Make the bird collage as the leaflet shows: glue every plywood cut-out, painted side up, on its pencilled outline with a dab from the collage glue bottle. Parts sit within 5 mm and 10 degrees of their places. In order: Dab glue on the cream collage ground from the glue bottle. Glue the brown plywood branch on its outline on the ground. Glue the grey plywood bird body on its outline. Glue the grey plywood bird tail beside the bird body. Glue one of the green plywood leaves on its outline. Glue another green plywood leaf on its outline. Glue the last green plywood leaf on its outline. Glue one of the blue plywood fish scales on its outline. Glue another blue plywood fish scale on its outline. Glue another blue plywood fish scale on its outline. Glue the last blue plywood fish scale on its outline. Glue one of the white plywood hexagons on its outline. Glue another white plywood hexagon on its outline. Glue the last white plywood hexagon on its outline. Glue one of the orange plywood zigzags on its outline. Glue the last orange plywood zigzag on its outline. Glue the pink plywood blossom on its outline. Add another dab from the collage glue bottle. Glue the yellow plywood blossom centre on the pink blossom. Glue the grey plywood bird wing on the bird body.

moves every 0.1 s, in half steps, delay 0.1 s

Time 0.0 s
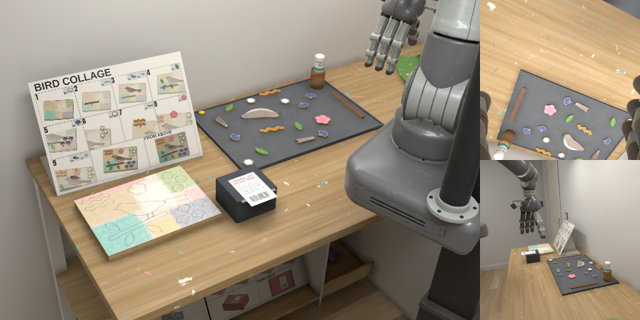C537 R608702644500600500437500422152t500408676i530590678m500590678r470590678e614577563

hold
B505500494
B516500480
B530499463
R498502504 B541498449
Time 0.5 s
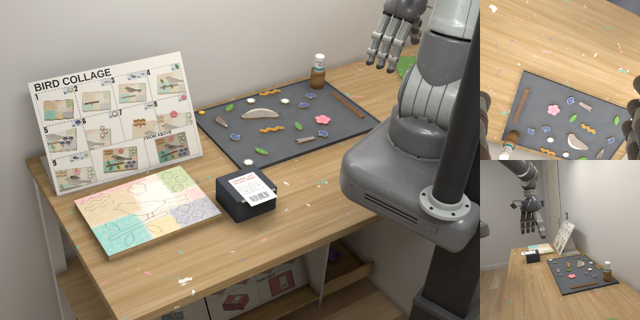C537 R610702647500600500434500425152t500408676i530590678m500590678r470590678e613577565

R500502504 B547498442
B547497442
B542498447
B532499462
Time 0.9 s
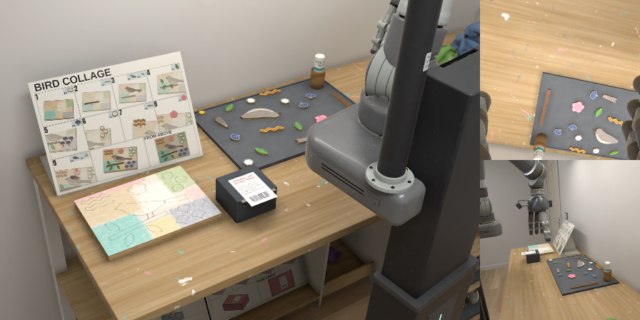C537 R619702660500600500422500438152t500408676i530590678m500590678r470590678e607577577

R499498498 B517499479
R500498496
R501498494
hold
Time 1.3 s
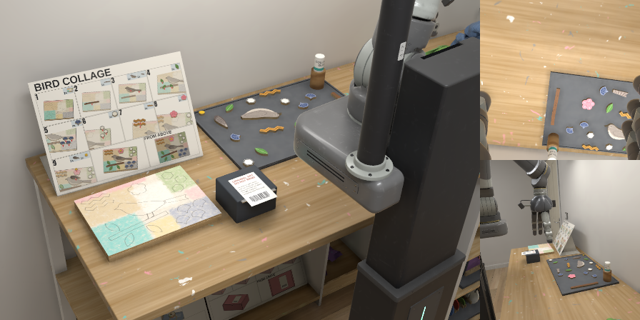C537 R621702663500600500418500442152t500408676i530590678m500590678r470590678e605577583

hold
B500500500
R502508499e500508500
R502522499e500524500
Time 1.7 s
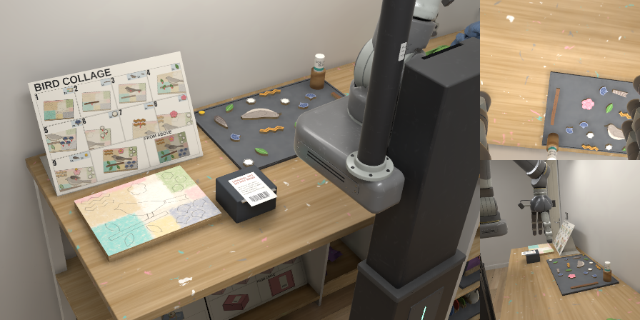C537 R621703663500600500418500442152t500408676i530590678m500590678r470590678e605577583

R500538500e500536500
R498548501e502542503
R500550500e503542505
R502542499e501540502
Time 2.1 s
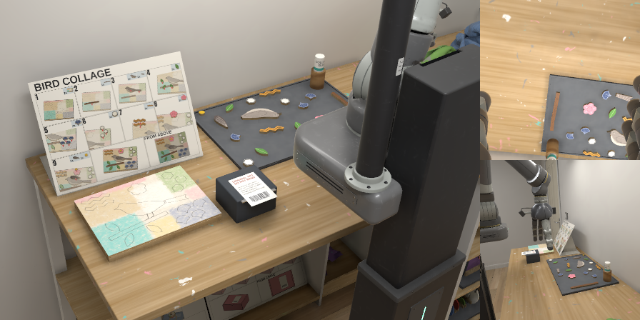C537 R621712663500600500419500442152t500408676i530590678m500590678r470590678e605585584

R499538498e499540498
R497540499e499540498
R500540500e500540500
R500538500e500540500
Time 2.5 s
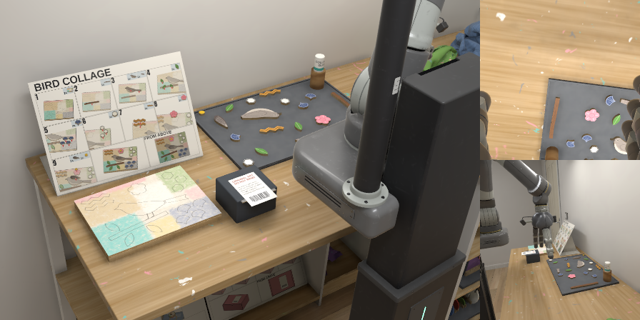C537 R621721663500600500418500442152t500408676i530590678m500590678r470590678e605594584

R500530500e497538495
R500514500e496524493
hold
hold
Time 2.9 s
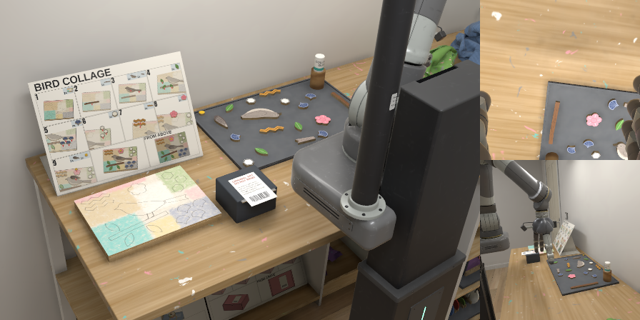C537 R621726663500600500418500442152t500408676i530590678m500590678r470590678e605601583

hold
hold
hold
Ri500504499r500504499
Ri500514494r500514494
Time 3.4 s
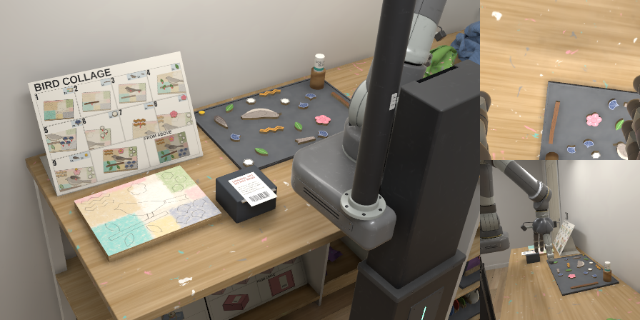C537 R621726663500600500418500442152t500408676i530590678m500590678r470590678e605601583

Ri500522488r500522488
Ri500521488r500522487
Ri500516489r500516489
Ri500513490r500514489
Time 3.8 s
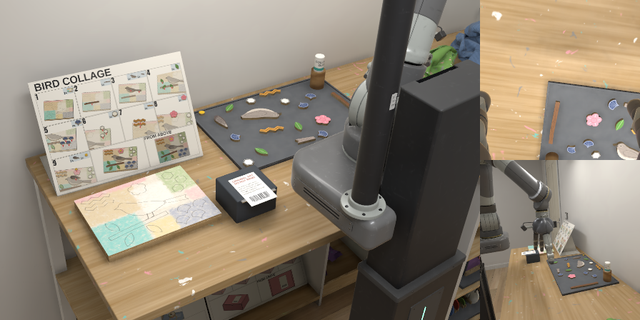C537 R621726663500600500418500442152t500407676i530613667m500590678r470613667e605601583

Ri500506495r500510492
hold
Rt500502500i500507493m500499500
R494502509t500510500m500490500
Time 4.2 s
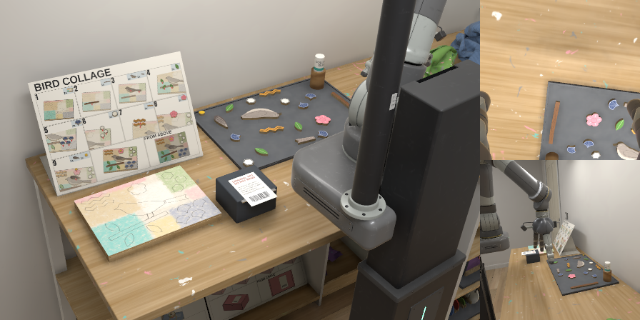C537 R621726663500600500418500442152t500407676i530619662m500590678r470624657e605601583

R485506521t500512500m500488500
R475512536500502500500t500511499m500489499
R468516548t500509499m500490499
R464516553t500508500m500489500
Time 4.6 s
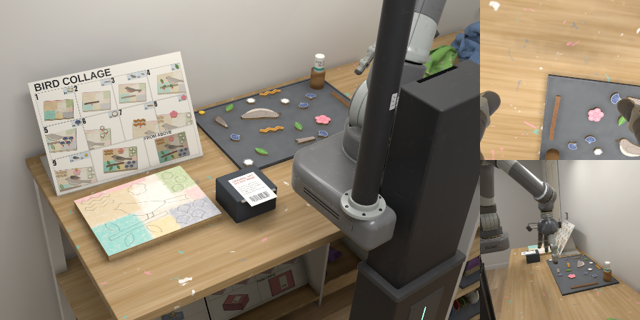C537 R617728669500600500418500443134t500420676i530619662m500577678r470625657e606603587

R464516555500502500500t500507500m500488500
R464516555t500507500m500488500
R464516555t500507500m500488500
R461516555t500507500m500488500
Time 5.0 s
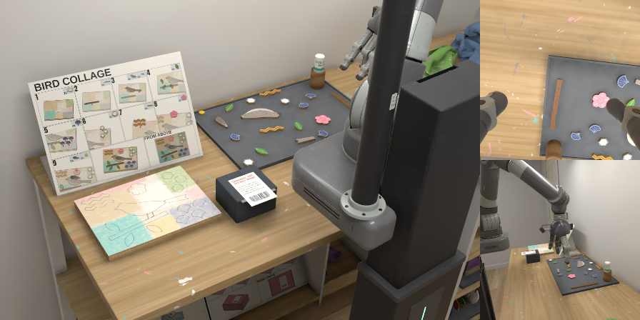C537 R609732682500600499417500444112t500428676i530619662m500563678r470625657e607608598

R461516555502502499500t500508500m500488500
R464516555t500509500m500488499
R464516555t500509500m500488494
R464516555501502502500t500509499m500488488
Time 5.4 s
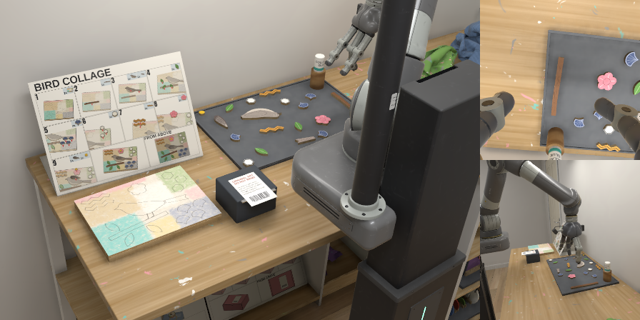C537 R600736694500600499417500445089t500436676i530619662m500549677r470625657e606615608

R463516554t500509500m500487484
R463516554502502499500t500510500m500496493
R464516555t500510499m500496493
R464518555t500511493
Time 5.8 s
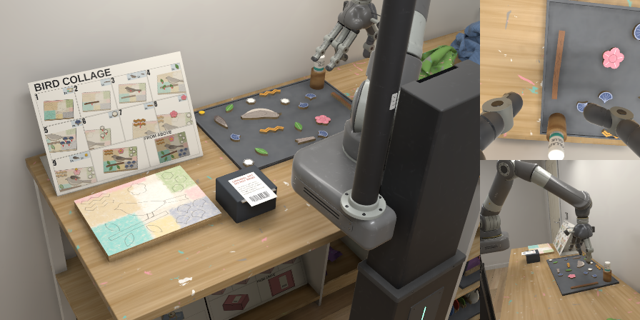C537 R592739706500600499416500446066t500446676i530619662m500536664r470625657e603623619

R463518554t500512488
R461516555503502501500t500512484
R461516555t500510492i500505496m500496499
R464516555500502500500t500498501i500505495m500499500
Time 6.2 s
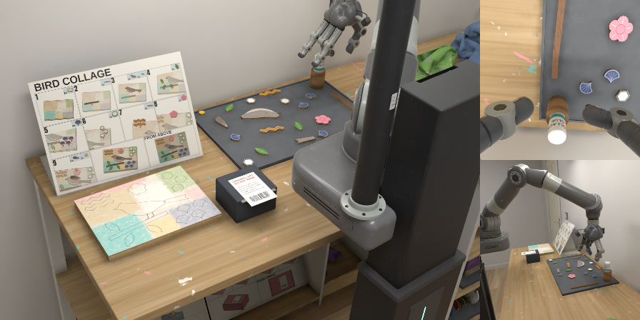C537 R583743719500600500415500447049t500461663i530619662m500534660r470625657e598632629

R465516554t500499499m500501500
R464516553t500500495m500502500
R467514549503502501500t500504497m500498499
R473512540t500505501i500502499m500490497r500496503
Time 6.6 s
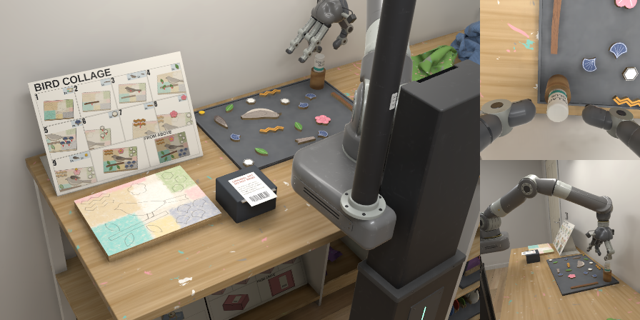C537 R575747731500600499415499448047t500463659i530619662m500533660r470625657e591645638

R481510530t500500501i500505495m500501500r500500499
R490506518502500499500t500500498i500505496m500503501r500501499
R494500506i500504496
hold
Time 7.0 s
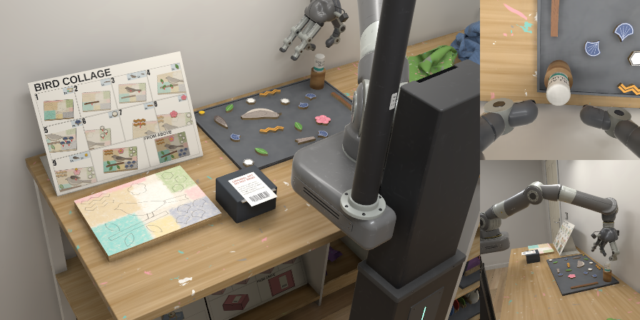C537 R572748736500600499414500448044t500465659i530623658m500532659r470624657e586654642

R500498500
hold
R502512499
R503526498
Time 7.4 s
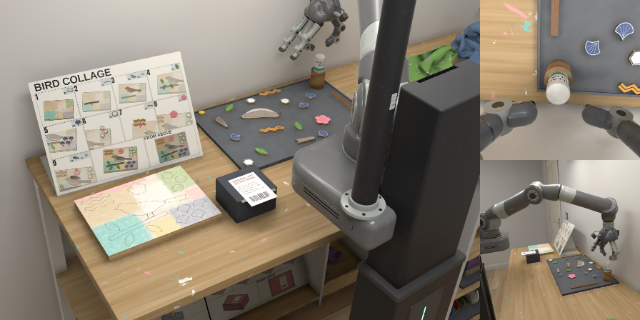C537 R572748737500600500414500448045t500465658i530624657m500533660r470625657e586654642

R503542498
R502554499
R499552498
R500538500
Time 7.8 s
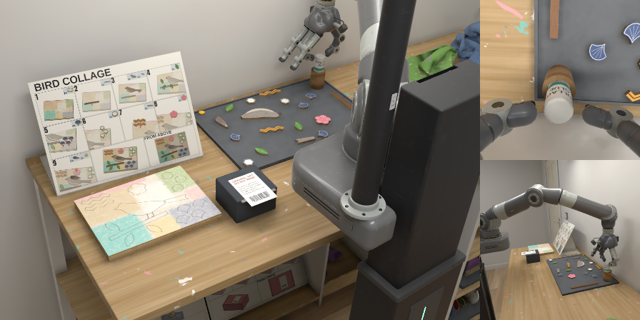C537 R572759736500600499414500448045t500464658i530624657m500533660r470625657e587658644

R500522500
hold
hold
hold
hold
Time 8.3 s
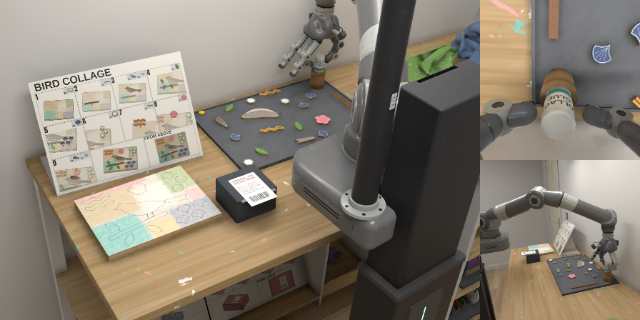C537 R572763736500600500414500448045t500464658i530624657m500533660r470625657e587660644

Rt500503500m500495500
hold
hold
Rt500506500m500495500
Rm500495500
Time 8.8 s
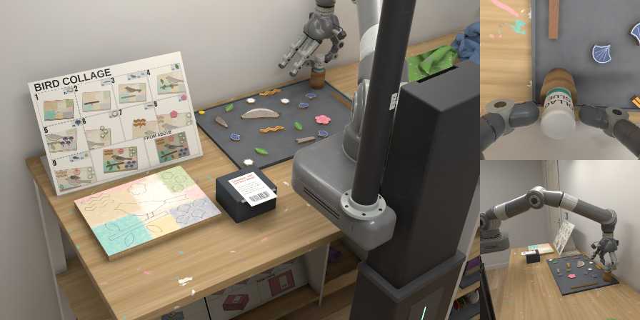C537 R572763736500600500414500448039t500467658i530624657m500529660r470625657e587660644

Rt500505500
Rt500504500m500495500
Rt500498500m500499501
Rt500500499i500499501m500497499r500498502
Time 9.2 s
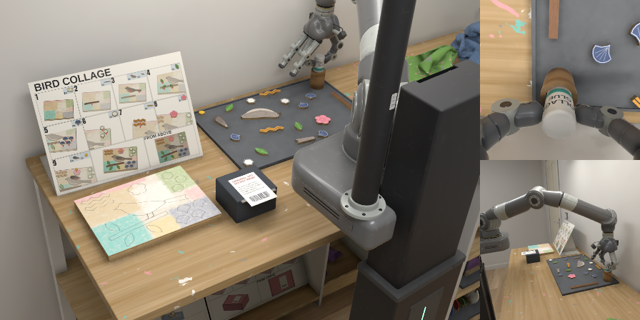C537 R572763736500600500414500448029t500472658i530624657m500524660r470625657e587660644

Rt500502498i500495505m500494497r500493506
R500498500t500505497i500493506m500491495
R500484500i500493506m500492496r500493506
R500468500t500507498i500492506m500491497r500492506
R500452500i500492506r500492506
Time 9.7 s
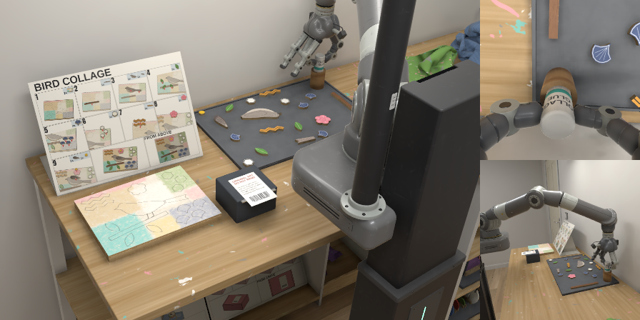C537 R572761736500600500414500448027t500471657i530618662m500522659r470619662e587659644

R498440497i500492506r500492506
R486436481500496500500i500492505r500492505e508452479
R470444460500492500500i500492505r500493505e507436470
R450466434500490500500i500493504m500490496r500496502
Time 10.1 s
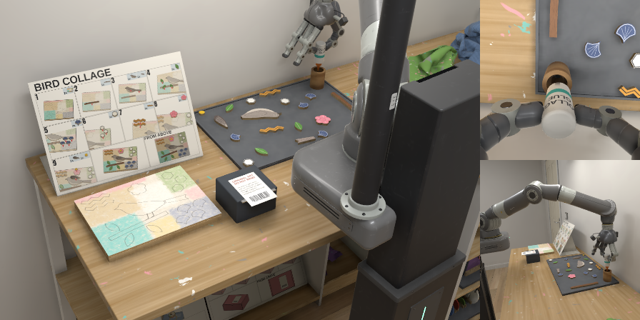C537 R571749735500600500415500447027t500472658i530610669m500523660r470610669e588651641

R434486416498488501500i500492504r500496502
R424498403498488501500r500501499
R422498400500486500500i500494503
R421498398498486501500i500494502
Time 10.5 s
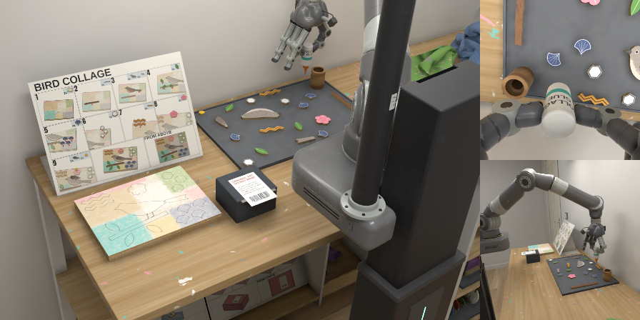C537 R557745717500600501420500440027t500472658i530600674m500522660r470600675e586634631

R418498398497486499500
R419500399497484499500
R419500399498484501500
R421498398498486501500
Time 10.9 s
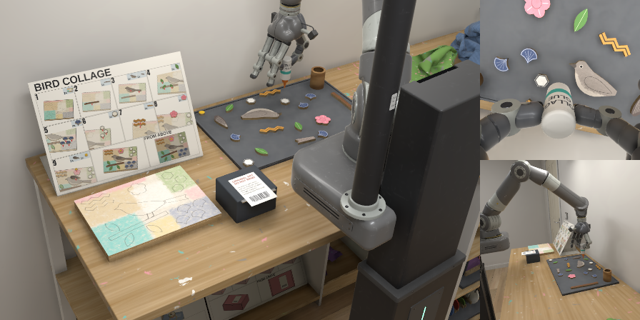C537 R539745694500600501428501431027t500472658i530594676m500522660r470603673e581622622

R421498398498486501500
R419500399498486501500
R422500400497486499500
R421498398497484499500e470482474
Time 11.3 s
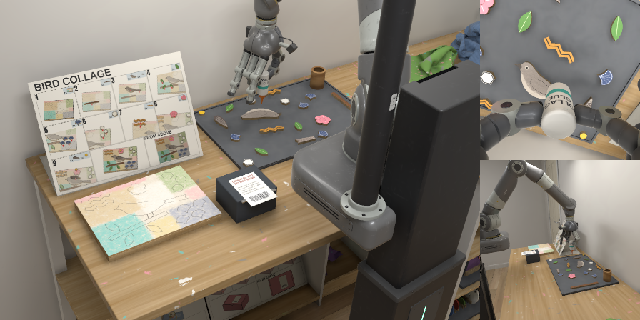C537 R521745671500600501436500423027t500472658i530594676m500522660r470603673e574615613

R421498398500486500500e471486476
R419500399500486500500e465488474
R419500399498484501500
R420500401498484501500
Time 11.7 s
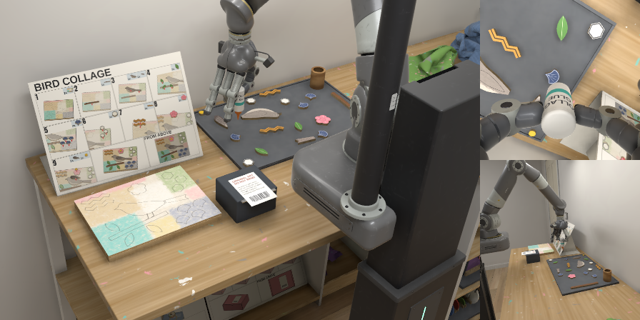C537 R503745648500600501445501417027t500472658i530594676m500522660r470603673e566611607

R421498398498486501500
R421498398498486501500
R422500400500486500500
R426508407500486500500
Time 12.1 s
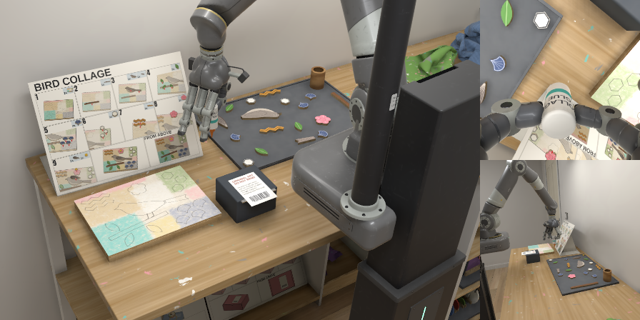C537 R485745626500600500455500411027t500472658i530594676m500522660r470603673e556611602

R433518414498486501500
R448534435498488501500
R467548457498492501500
R482548478499494503500
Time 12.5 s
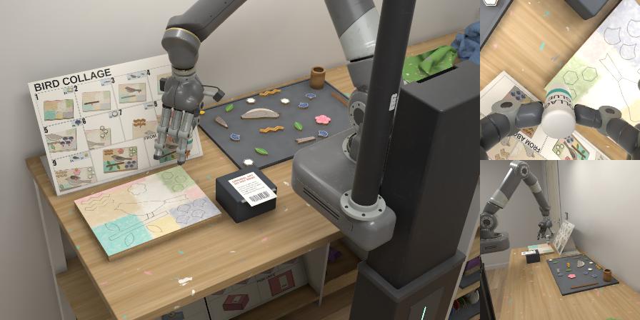C537 R471749607501600500464501407027t500472658i530594676m500522660r470603673e544614600

R492540491501494502500
R501522497
hold
hold
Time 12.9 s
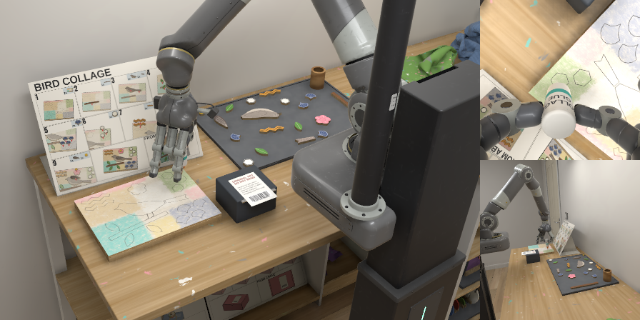C537 R468758604500600500468501405027t500472658i530594676m500522660r470603673e538619602

hold
R497514499
R496524498
R499518498
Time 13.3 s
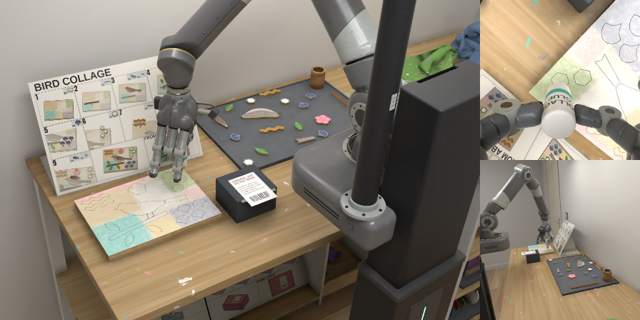C537 R468759604500600500468500405027t500472658i530594676m500522660r470603673e537619602

R500504500
R500490500
R499482494
R496488463
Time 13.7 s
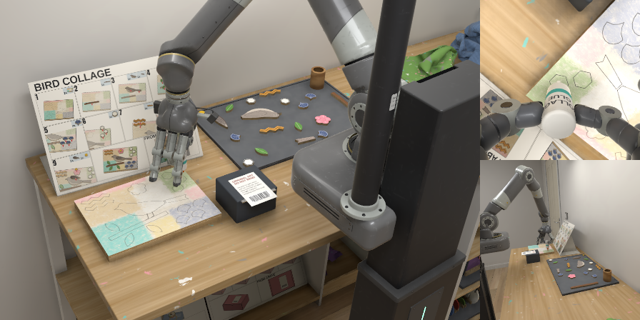C537 R468760604500600500468500405027t500472658i530594676m500522660r470603673e536620602

R494498433
R495508449
R498514485
R502512503
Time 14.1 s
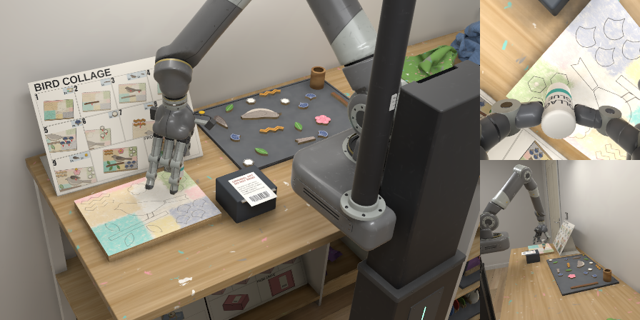C537 R466760594500600501468501405027t500472658i530594676m500522660r470603673e534618598

R501502502498500501500
R499490498
R500484493
R500488458
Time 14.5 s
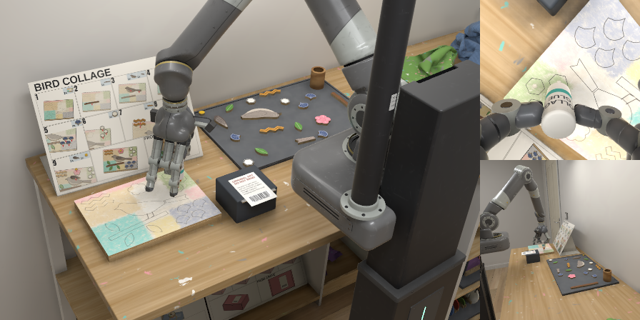C537 R467760594500600500468500405027t500472658i530594676m500522660r470603673e534619599

R500496425
R499508442
R500514481
R501512502
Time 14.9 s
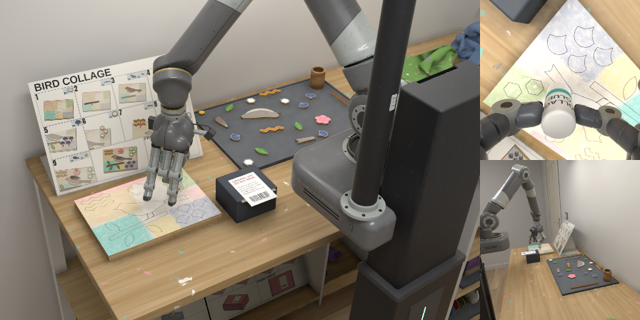C537 R466760582499600501468500405027t500472658i530594676m500522660r470603673e532617593

R502502503
R500490500
R503484493
R521488466
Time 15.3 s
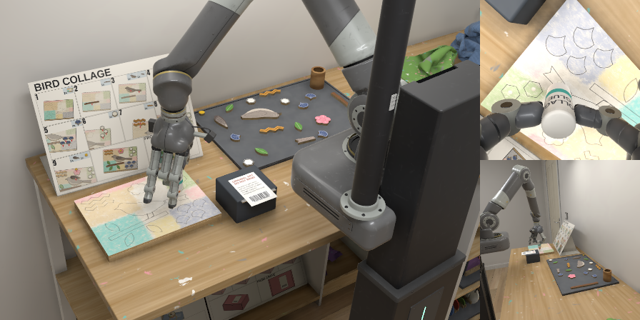C537 R467760583500600500468500405027t500472658i530594676m500522660r470603673e532617594

R538498439
R527508453
R509514485
R501512502
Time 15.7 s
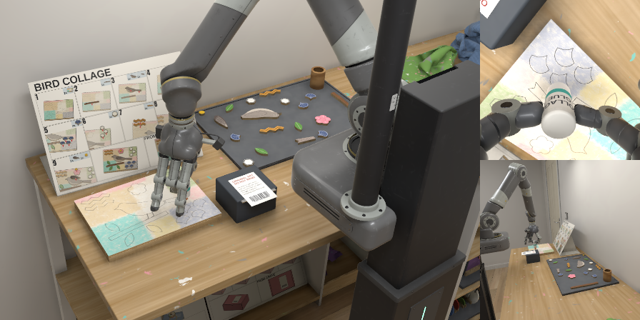C537 R472760573499600501468500405027t500472658i530594676m500522660r470603673e533614589

R499502503
R500490500
R507484503
R537488522
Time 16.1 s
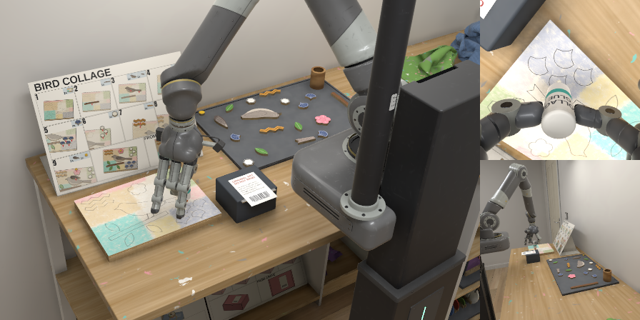C537 R472760573499600500468500405027t500472658i530594676m500522660r470603673e533614589

R564498538
R548508529
R515514509
R498512501
